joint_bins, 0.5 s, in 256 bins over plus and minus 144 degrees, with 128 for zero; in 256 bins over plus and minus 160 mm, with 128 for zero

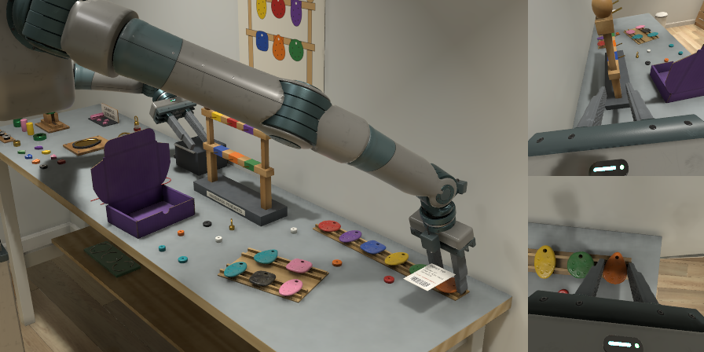R joints 64 45 -102 41 -73 38 -14, 724 -579 24, 32 2 -95, 6 -100 0, 49. L joints 24 48 -39 84 -67 62 -85, 564 230 127, 10 -86 -50, -99 -12 0, 42. Torso joints 885. Base. Camera -296 -1435 826, 50 77 -40, 83 -55 -2

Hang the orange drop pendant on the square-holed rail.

129 130 127 132 127 127 130 86 128 128 128 128 128 128 128 84 128 128 128 128
